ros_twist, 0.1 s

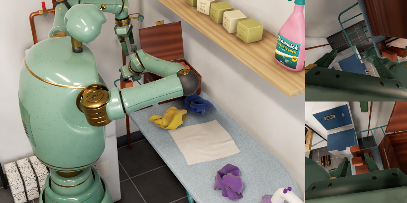R 336 121 993, -3 67 -74, 100 4 0, 49. L 418 310 1031, 14 -10 -98, -57 -82 0, 110. Base. Camera -237 -1411 2016, 33 74 -58, 91 -42 -1

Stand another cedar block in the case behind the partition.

right_twist: {linear: {x: -0.005, y: 0.000, z: -0.079}, angular: {x: 0.00, y: 0.00, z: 0.00}}
right_gripper: {position: 0.049}
left_twist: {linear: {x: 0.000, y: 0.000, z: 0.000}, angular: {x: 0.00, y: 0.00, z: 0.00}}
left_gripper: {position: 0.110}
cmd_vel: {linear: {x: 0.000, y: 0.000}, angular: {z: 0.00}}
